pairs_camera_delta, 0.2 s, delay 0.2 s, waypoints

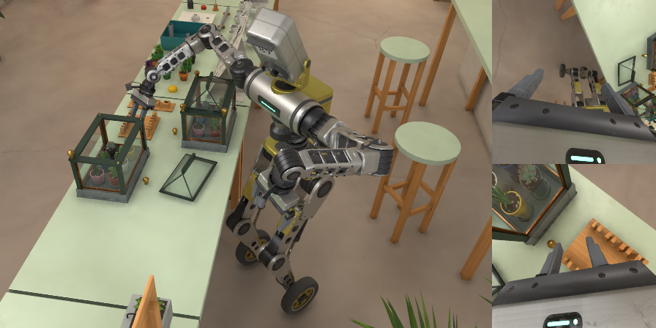R -474 -192 2053, -40 87 28, -70 -49 52, 45. L 61 124 1280, -19 59 79, -58 -71 40, 110. Base. Camera 1315, 4 -75 -66

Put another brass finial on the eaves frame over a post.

R: position x=+40 y=+46 z=-6 rotation rx=-1.9 ry=-17.9 rz=-12.6 | L: position x=-1 y=+0 z=+0 rotation rx=-0.3 ry=+0.0 rz=-0.2 | base forward=+0 left=+0 turn_left=+0.0
